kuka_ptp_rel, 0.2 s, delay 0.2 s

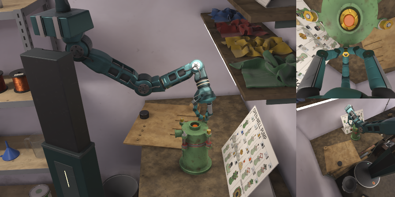R joints 61 47 66 -38 -95 -120, 284 -518 240, 0 -1 -100, 65 76 -1, 11, tips 0 -13 152, 12 7 151, -12 7 151. Torso joints 814. Base. Camera -928 -946 1041, 75 46 -47, 48 -87 -8

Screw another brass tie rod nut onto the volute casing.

PTP_REL {A1 -0.01, A2 0.26, A3 -0.22, A4 0.15, A5 -0.16, A6 -0.05}
GRIP(10.3)
SET_thumb({thumb_x 0.0, thumb_y -8.0, thumb_z 3.9})
SET_index({index_x 10.1, index_y 5.0, index_z 5.0})
SET_middle({middle_x -10.0, middle_y 5.0, middle_z 5.0})
